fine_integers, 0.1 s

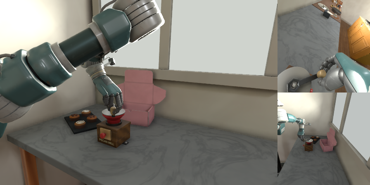R 411 -196 181, 13 8 -99, -16 -98 -11, 19, tips 15 29 125, 24 64 126, 6 62 125, -10 43 56, -22 42 51. Base. Camera -106 -576 398, 87 44 -23, 46 -89 1
41133,-19568,18086,-30297,2521,-1900,1911,1475,2901,12485,2410,6386,12565,580,6238,12533,-974,4290,5583,-2190,4160,5079,0,0,0

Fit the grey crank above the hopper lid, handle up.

41163,-19515,18088,-30317,2537,-1876,2466,1474,2554,12484,2410,6739,12563,580,6711,12537,-1066,4251,5607,-2156,4162,5079,4,6,1
